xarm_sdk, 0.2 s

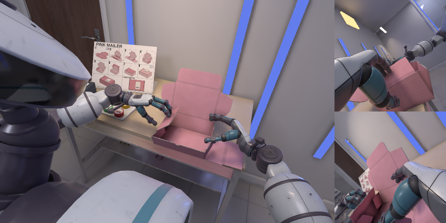R 721 -189 906, -7 98 -20, 98 10 14, 119, tips 21 -14 152, 30 130 153, 6 130 155. L 709 46 890, 11 -72 -69, -8 68 -73, 76, tips 21 -10 154, 30 -107 155, 6 -106 155. Base. Camera 43 -249 1445, 76 30 -58, 39 -92 4
right.set_servo_cartesian([720.6, -189.4, 905.9, 144.4, -75.7, 130.8])
right.set_gripper_position(850)
right.move_thumb(21.5, -13.6, 151.6)
right.move_index(29.8, 130.0, 153.3)
right.move_middle(5.6, 130.1, 154.6)
left.set_servo_cartesian([709.4, 45.7, 890.4, -133.3, 0.6, -172.2])
left.set_gripper_position(545)
left.move_thumb(21.3, -10.0, 153.5)
left.move_index(29.8, -107.0, 154.7)
left.move_middle(5.6, -106.3, 154.7)
base.move(0.0, 0.0, 0.0)

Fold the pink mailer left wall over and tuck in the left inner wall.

right.set_servo_cartesian([718.4, -189.5, 906.4, 146.4, -75.7, 128.1])
right.move_thumb(21.5, -13.7, 151.9)
right.move_index(29.7, 129.1, 153.4)
right.move_middle(5.7, 129.7, 154.3)
left.set_servo_cartesian([709.6, 45.3, 889.6, -133.5, 0.7, -172.2])
left.set_gripper_position(537)
left.move_thumb(21.4, -9.8, 153.5)
left.move_index(29.8, -104.0, 154.7)
left.move_middle(5.6, -106.5, 154.8)
